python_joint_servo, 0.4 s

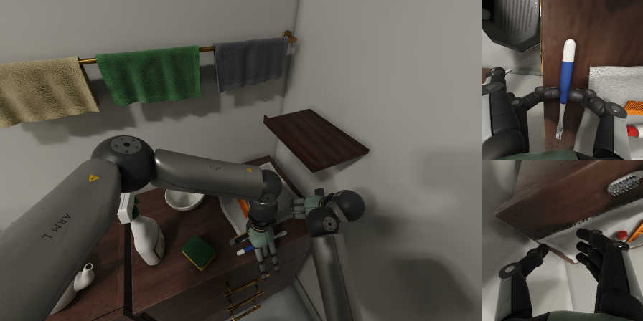R joints 1 0 1 124 65 -96 -150, 510 -292 52, 54 9 -84, 4 99 13, 45, tips 0 -32 145, 23 30 147, 0 30 146, -23 30 147. L joints 90 -9 -113 86 -67 1 22, 423 -106 3, 1 1 -100, 96 28 1, 8, tips 0 16 129, 23 -91 138, 0 -10 131, -23 -88 141. Torso joints 724. Base. Head -8 42. Camera 137 -13 658, 73 -10 -67, -14 -99 0
right.servo_j([0.022, -0.001, 0.018, 2.166, 1.129, -1.677, -2.612])
right.gripper.move(0.045)
right.move_thumb(0.000, -0.032, 0.145)
right.move_index(0.023, 0.030, 0.147)
right.move_middle(0.000, 0.030, 0.146)
right.move_ring(-0.023, 0.030, 0.147)
left.servo_j([1.564, -0.160, -1.976, 1.501, -1.178, 0.011, 0.379])
left.gripper.move(0.008)
left.move_thumb(0.000, 0.016, 0.129)
left.move_index(0.023, -0.091, 0.138)
left.move_middle(0.000, -0.010, 0.131)
left.move_ring(-0.023, -0.088, 0.141)
torso.move(0.724)
base.move(0.000, 0.000, 0.000)
head.move(-0.140, 0.732)

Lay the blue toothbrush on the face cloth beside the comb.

right.gripper.move(0.044)
right.move_middle(0.000, 0.031, 0.147)
left.servo_j([1.576, -0.157, -1.963, 1.513, -1.189, 0.018, 0.385])
left.gripper.move(0.000)
left.move_thumb(0.000, 0.013, 0.127)
left.move_index(0.023, -0.088, 0.140)
left.move_middle(0.000, -0.004, 0.128)
left.move_ring(-0.023, -0.092, 0.138)
